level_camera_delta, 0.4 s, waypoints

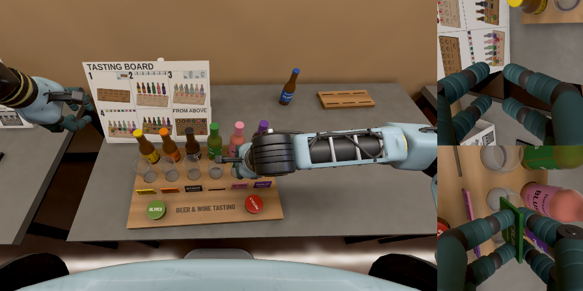R 72 486 252, -10 91 40, -1 -40 92, 0, tips 18 -3 128, 19 11 132, -19 12 133, -19 -1 126. L -329 345 298, 0 92 39, 0 39 -92, 12, tips 19 1 128, 19 -27 131, -19 -27 131, -19 0 125. Base. Head 0 57. Camera 1469, 0 84 54, 100 0 0

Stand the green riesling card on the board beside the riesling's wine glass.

R427556462500499503500t500509495i500484493m500488496r500510494 L500500500500500500501t499501500i500500500m500500500r500500500 B500500500 E500500
